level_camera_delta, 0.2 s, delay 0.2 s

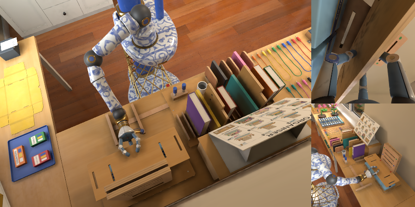R -196 1013 213, 39 -19 -90, -8 -98 18, 36, tips 0 -26 147, 23 13 147, -23 13 147. Base. Camera 1129, -8 90 42, 100 9 0

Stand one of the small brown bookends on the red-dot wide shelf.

R482484562505497497493t500503500i498499500m502499500
